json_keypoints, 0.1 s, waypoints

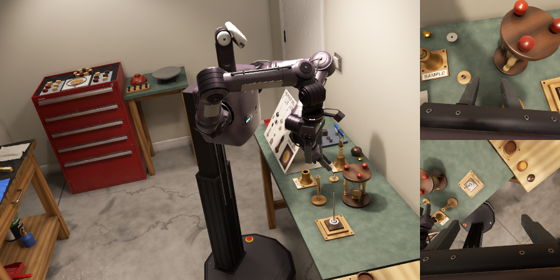R 474 -230 452, 0 0 -100, 0 -100 0, 110. L 427 117 142, 55 20 -81, 34 -94 0, 38. Base. Camera 831 -1342 1222, -49 71 -51, 86 48 -16
{"right": {"points": [474.6, -230.3, 572.1, 474.5, -165.2, 452.2, 474.5, -295.2, 452.0]}, "left": {"points": [360.9, 92.9, 239.7, 436.5, 89.5, 142.2, 416.7, 143.5, 142.0]}, "base": [0.0, 0.0, 0.000]}

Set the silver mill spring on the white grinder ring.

{"right": {"points": [475.0, -229.0, 572.1, 475.0, -164.0, 452.1, 474.9, -294.0, 452.1]}, "left": {"points": [357.0, 113.2, 221.5, 431.5, 118.0, 123.5, 407.4, 168.6, 123.6]}, "base": [0.2, 0.1, 0.000]}
